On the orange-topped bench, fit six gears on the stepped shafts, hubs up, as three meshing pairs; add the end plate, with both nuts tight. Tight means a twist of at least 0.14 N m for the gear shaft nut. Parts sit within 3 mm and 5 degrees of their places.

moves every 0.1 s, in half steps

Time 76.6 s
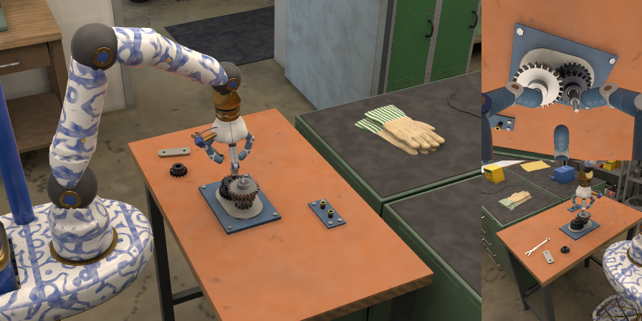C535 R485739589503600506487495599046t500469632i527515632m473515632e423639548

R422498563516548498500
R420500563518548498500
R420500563518548500500
R419502564518548502500
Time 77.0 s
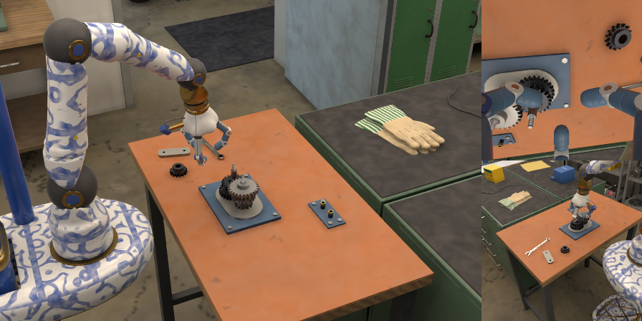C535 R468739603509598515522483596046t500469632i527515633m473515632e410636549

R419506564520548502500
R420512563522548502500
R424528559524550504500
R432544554523550506500
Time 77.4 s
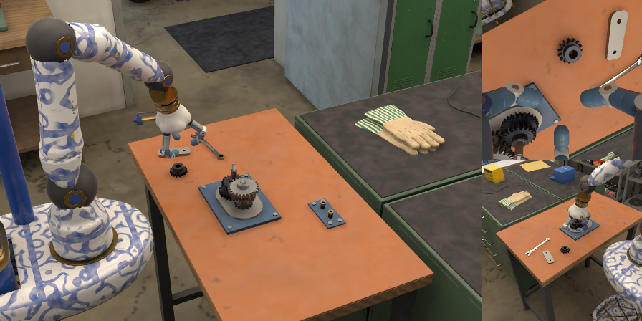C535 R452743616515596525555470578046t500469632i527515633m473515632e401635548

R448554543522544506500
R461552530518534506500
R478534518512518503500
hold
